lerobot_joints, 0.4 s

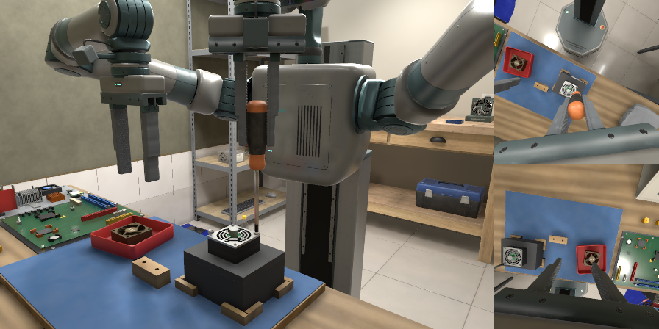R joints 109 31 -89 110 -72 94 -95, 531 -110 184, 0 0 -100, -10 -99 0, 74. L joints 118 33 -89 110 117 -97 -71, 500 123 260, 0 1 -100, -49 87 1, 29. Torso joints 572. Base. Camera 941 402 340, -81 -54 -23, -56 83 0
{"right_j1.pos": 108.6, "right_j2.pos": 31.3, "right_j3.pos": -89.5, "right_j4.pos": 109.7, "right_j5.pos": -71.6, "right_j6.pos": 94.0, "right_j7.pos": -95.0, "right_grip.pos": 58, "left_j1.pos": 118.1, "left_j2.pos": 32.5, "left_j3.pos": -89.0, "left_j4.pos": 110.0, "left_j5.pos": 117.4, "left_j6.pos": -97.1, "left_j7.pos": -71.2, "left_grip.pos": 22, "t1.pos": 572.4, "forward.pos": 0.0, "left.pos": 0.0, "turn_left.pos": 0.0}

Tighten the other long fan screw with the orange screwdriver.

{"right_j1.pos": 108.6, "right_j2.pos": 31.3, "right_j3.pos": -89.5, "right_j4.pos": 109.7, "right_j5.pos": -71.6, "right_j6.pos": 94.0, "right_j7.pos": -95.0, "right_grip.pos": 58, "left_j1.pos": 118.6, "left_j2.pos": 32.3, "left_j3.pos": -87.9, "left_j4.pos": 108.8, "left_j5.pos": 118.2, "left_j6.pos": -98.5, "left_j7.pos": -73.8, "left_grip.pos": 0, "t1.pos": 572.5, "forward.pos": 0.0, "left.pos": 0.0, "turn_left.pos": 0.0}
